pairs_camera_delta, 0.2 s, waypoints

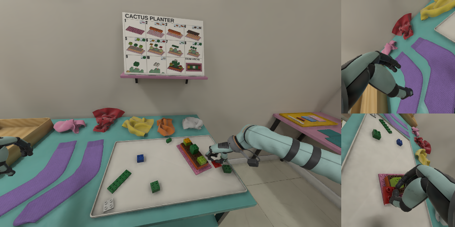R 189 211 501, -6 86 50, -92 -25 31, 0, tips 14 29 91, 15 46 92, 5 37 53. L -444 142 334, -6 86 51, 33 50 -80, 53, tips 13 -6 104, 18 -72 106, 3 -72 105. Base. Head -15 18. Camera 504, 6 -86 -51

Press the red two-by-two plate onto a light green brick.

R: position x=-36 y=-15 z=+19 rotation rx=+0.6 ry=-2.6 rz=-1.5 thumb thumb_x=+1 thumb_y=+7 thumb_z=-3 index index_x=+1 index_y=-7 index_z=-4 middle middle_x=+0 middle_y=+0 middle_z=+0 | L: position x=+0 y=+0 z=+0 rotation rx=+0.0 ry=+0.1 rz=+0.0 grip=+1 thumb thumb_x=+0 thumb_y=-1 thumb_z=+0 index index_x=+0 index_y=-1 index_z=+0 middle middle_x=+0 middle_y=+0 middle_z=+0 | base forward=+0 left=+0 turn_left=+0.0 | head pan=+0.0 tilt=+0.1
